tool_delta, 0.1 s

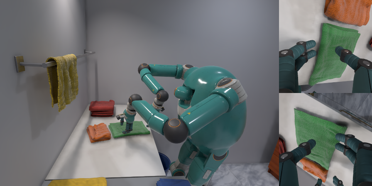R 83 489 948, -32 90 29, 49 42 -77, 41, tips 0 -29 145, 12 29 147, -12 28 146. L -67 487 854, -27 90 35, -47 -44 77, 40, tips 0 29 145, 12 -28 147, -12 -28 147. Base. Camera 1356, 2 29 96, 100 -6 0

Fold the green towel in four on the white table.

R508479501494494485499t500500500i500500500m500500500 L484497491506504484499t500500500i500500500m500500500 B500500500
